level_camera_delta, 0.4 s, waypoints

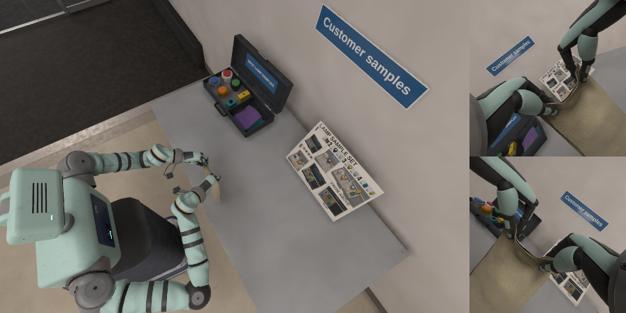R -101 918 335, 21 89 40, 65 -44 62, 0, tips 11 35 105, 14 45 106, 2 42 105. L -144 916 406, 46 89 -2, -86 44 -24, 0, tips 13 -32 106, 18 -41 105, 6 -40 107. Base. Camera 1207, -1 90 44, 100 2 0

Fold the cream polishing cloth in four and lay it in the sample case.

R509452505499500501500t503521492i502485494m501494497 L508451505500500501500t502476491i498513494m498508496 B500500500
